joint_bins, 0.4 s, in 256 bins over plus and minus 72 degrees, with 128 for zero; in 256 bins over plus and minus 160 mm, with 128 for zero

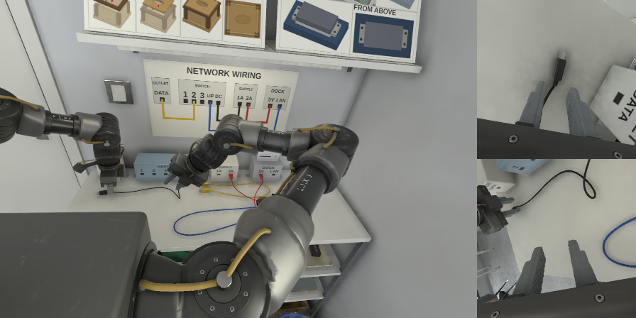R joints 97 47 -98 123 -49 -5 -10, 508 -141 159, 27 55 -79, 0 -82 -57, 31. L joints 98 -2 -125 66 -67 10 84, 626 110 29, 13 19 -97, 96 22 17, 27. Torso joints 686. Base. Camera -46 -238 654, 81 -15 -57, -11 -99 11

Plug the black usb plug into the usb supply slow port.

128 127 128 128 128 128 128 72 127 128 128 128 129 127 128 63 128 128 128 128
